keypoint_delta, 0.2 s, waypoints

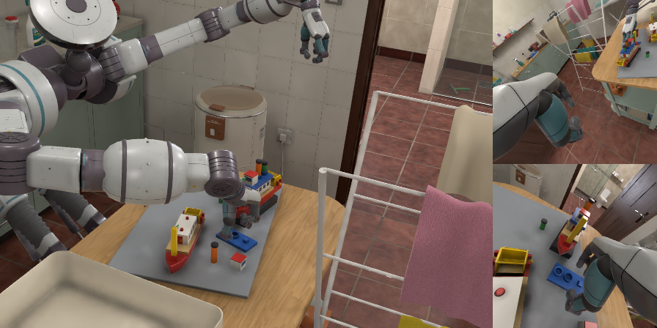R 38 847 1198, -1 100 -2, 63 2 78, 36, tips 23 19 141, 23 97 143, 8 55 93. L 261 585 1841, 0 100 0, -49 0 87, 13, tips 24 -35 133, 26 -81 135, 9 -54 93. Camera 891, 3 48 88, 100 -7 0

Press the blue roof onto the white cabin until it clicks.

R501504501495500496500500504t500500500i500500500m500500500 L500500500498500504502500496i500500500m500500500
